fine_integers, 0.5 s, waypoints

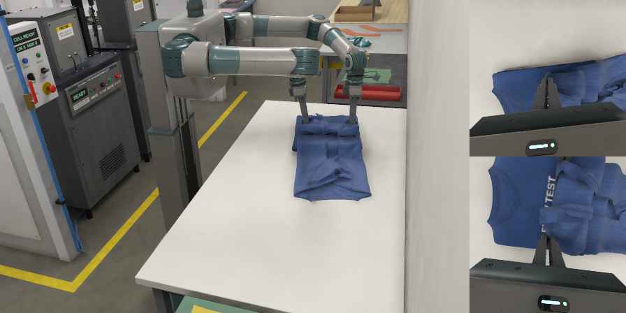R 450 167 905, 18 2 -98, 15 -99 1, 8. L 644 187 907, 0 0 -100, 16 -99 0, 3. Base. Camera 739 -1524 1687, -31 82 -49, 95 31 -7
44955,16693,90539,-31127,-2425,-2917,755,64379,18750,90660,-31308,-2521,-52,332,0,0,0

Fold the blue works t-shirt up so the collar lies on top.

44039,19845,90545,-31094,-2440,-2934,608,63621,21714,90656,-31290,-2532,-18,581,-4,-18,0
